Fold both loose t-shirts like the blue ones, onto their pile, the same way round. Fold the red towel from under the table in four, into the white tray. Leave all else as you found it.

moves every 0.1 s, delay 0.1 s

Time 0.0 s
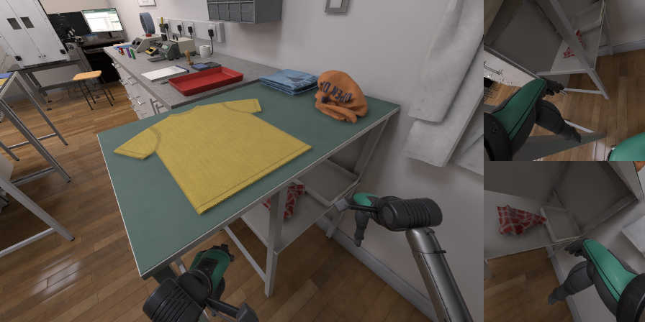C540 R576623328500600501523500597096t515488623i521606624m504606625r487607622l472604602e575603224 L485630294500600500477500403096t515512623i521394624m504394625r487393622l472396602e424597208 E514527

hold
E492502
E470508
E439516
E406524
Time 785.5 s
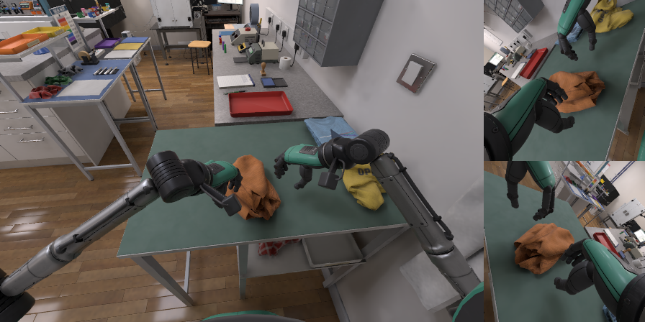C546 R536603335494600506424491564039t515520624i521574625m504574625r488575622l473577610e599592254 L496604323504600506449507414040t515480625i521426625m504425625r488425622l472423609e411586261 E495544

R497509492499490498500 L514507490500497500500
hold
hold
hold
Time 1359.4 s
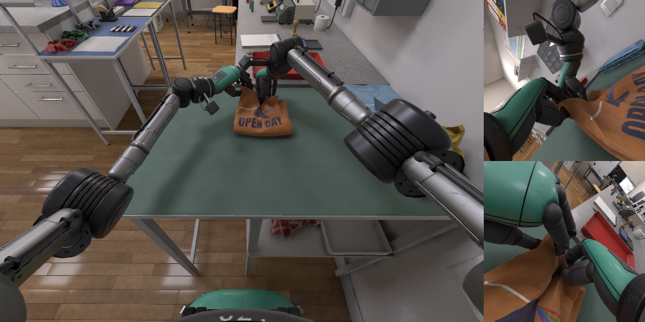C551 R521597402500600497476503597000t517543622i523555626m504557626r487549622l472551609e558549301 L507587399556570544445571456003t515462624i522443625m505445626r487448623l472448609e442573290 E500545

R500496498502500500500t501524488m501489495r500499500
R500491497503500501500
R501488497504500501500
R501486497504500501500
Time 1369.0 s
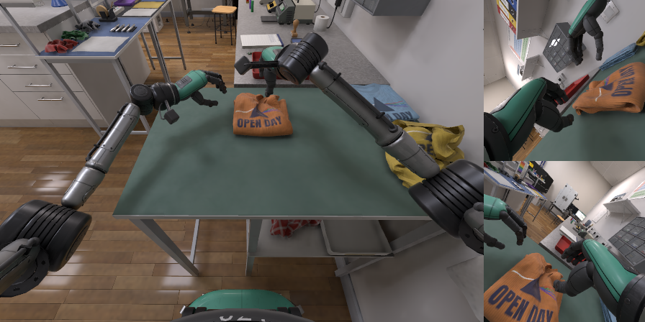C551 R520569381494591540488459591050t515514624i521579625m504579625r487579622l473581609e588566288 L484585388556570544445571456030t515476624i521431625m504430625r488430621l473428609e424580278 E500545

R499496499e495503498 L500495499
R499488499e486504495 L500487499e511493499
R500479499e481499491 L500479500e519487498
R500475499501500500500e480494491 L500476499e520482498
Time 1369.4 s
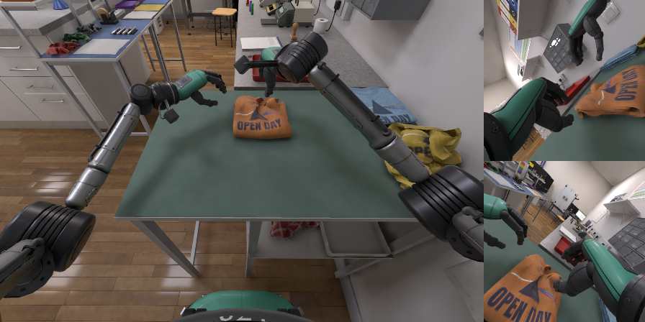C550 R520568381494591540487459591050t515514624i521579625m504579625r487579622l473581609e585570288 L484584389556570544445571456030t515476624i521431625m504430625r488430621l473428609e425582279 E500545

R500478499e481492491 L500478499e517481498
R500485500e482492491 L500484500e515481498
R500492501499500500500e483497491 L500492501e513486498
R500499501e486503494 Le509496499
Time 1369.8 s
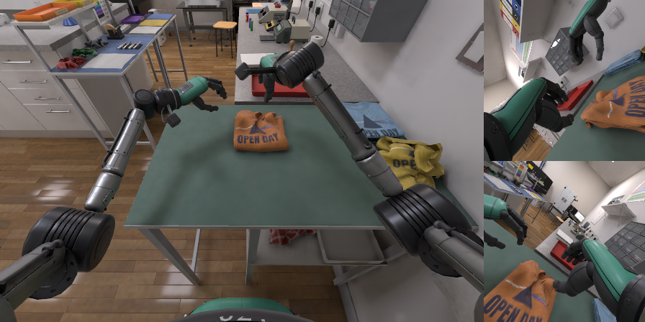C548 R520570385494591541487459590050t515514624i521579625m504579625r487579622l473581609e577577288 L484585393556570544445571456030t515476624i521431625m504430625r488430621l473428609e433584282 E500545

hold
hold
L500498500
hold
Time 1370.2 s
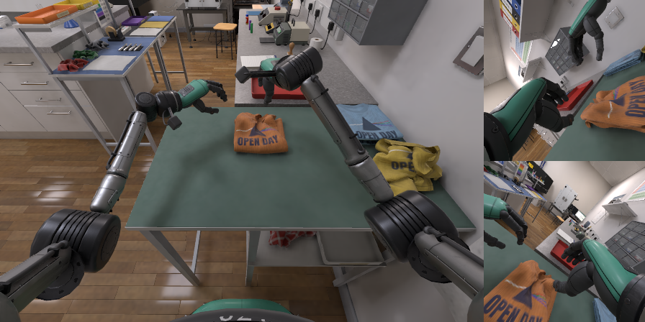C548 R520571385494591540488460591050t515514624i521579625m504579625r487579622l473581609e574579286 L484587393556571544445571456030t515476624i521431625m504430625r488430621l473428609e435583282 E500545

Re494503499
Re483509496
R499500500e475513493
Re471513492
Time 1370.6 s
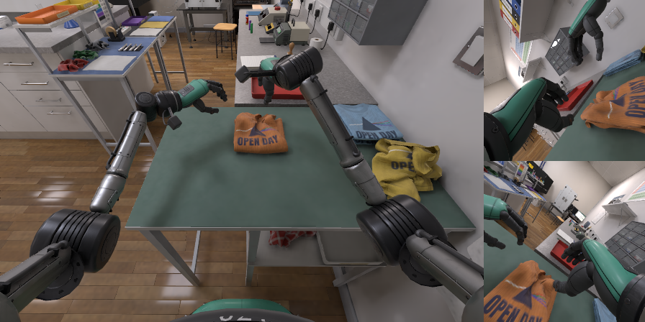C548 R520571385494591540487460591050t515514624i521579625m504579625r487579622l473581609e570581285 L484586393556571544445571456030t515476624i521431625m504430625r488430621l473428609e435583282 E500545

Re470511492
Re477507493
hold
hold
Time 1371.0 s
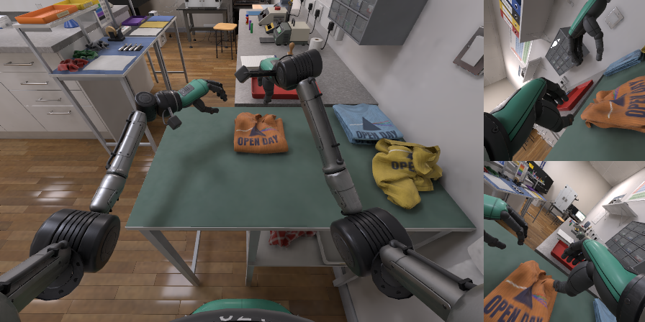C548 R520571385494591540488460591050t515514624i521579625m504579625r487579622l473581609e559585282 L484586393556570544445571456030t515476624i521431625m504430625r488430621l473428609e435584282 E500545

hold
R500510489500501499500t500497500i500503500m500503500r500503500l500503500e512507492 L498503501
R499521477501503499500t500492500i500508500m500508500r500509500l500506500e524513485 L495506502
R498526473501504500500e529513482 L494507501
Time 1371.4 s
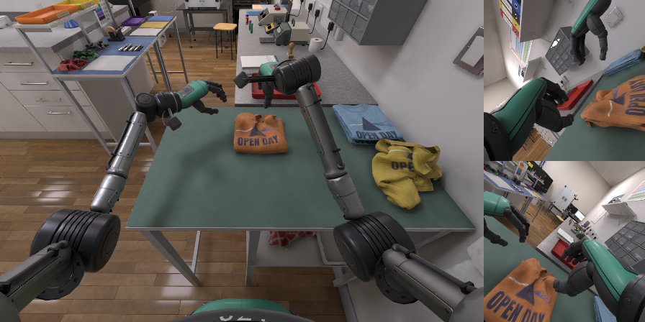C548 R520574382495591540488459591053t515513624i521581626m504581625r487581622l473583609e560586280 L483588393556571544445571456030t515476624i521431625m504430625r488430621l473428609e435583282 E500545

R498526473501503500500e528510483 L494507501
R498526474500503500500e519511480 L493507502
R498526474500503500500l500501500 L493507502
R497525474500503500500 L493507502
